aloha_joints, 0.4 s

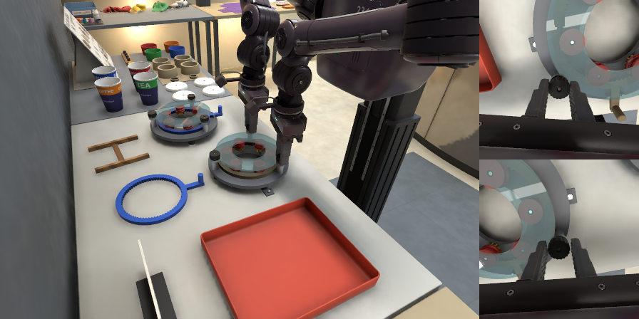R joints 129 19 -133 128 -47 14 -162, 354 -90 83, 0 0 -100, -14 -99 0, 30. L joints 107 29 -109 125 -73 5 169, 352 82 83, 0 0 -100, -27 -96 0, 26. Torso joints 716. Base. Camera 719 587 519, -35 -73 -59, -90 43 1
[1.862, 0.512, -1.902, 2.182, -1.277, 0.095, 2.942, 0.24, 2.255, 0.340, -2.314, 2.233, -0.827, 0.240, -2.828, 0.28, 0.716, 0.000, 0.000, 0.000]

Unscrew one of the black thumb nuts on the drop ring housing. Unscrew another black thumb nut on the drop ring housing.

[1.861, 0.518, -1.903, 2.185, -1.274, 0.093, 2.938, 0.37, 2.254, 0.340, -2.314, 2.234, -0.827, 0.239, -2.827, 0.38, 0.716, 0.000, 0.000, 0.000]
